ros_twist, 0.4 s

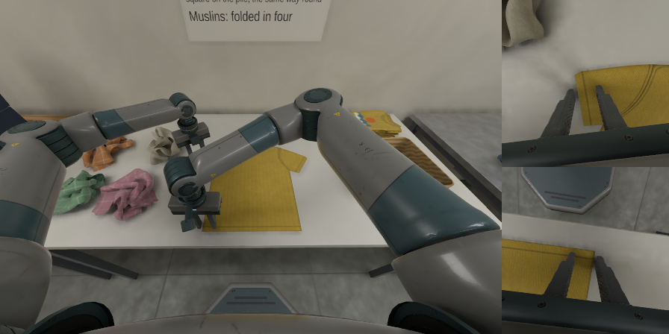R 366 148 18, 0 0 -100, 0 100 0, 38. L 661 229 19, 0 0 -100, 53 -85 0, 39. Base. Head 0 49. Camera 134 2 575, 66 0 -75, 0 -100 0

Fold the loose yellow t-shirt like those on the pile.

right_twist: {linear: {x: -0.001, y: 0.000, z: -0.011}, angular: {x: 0.00, y: 0.00, z: 0.00}}
right_gripper: {position: 0.038}
left_twist: {linear: {x: 0.000, y: 0.000, z: -0.011}, angular: {x: 0.00, y: 0.00, z: 0.00}}
left_gripper: {position: 0.039}
cmd_vel: {linear: {x: 0.000, y: 0.000}, angular: {z: 0.000}}
head: {pan: 0.00, tilt: 0.00}
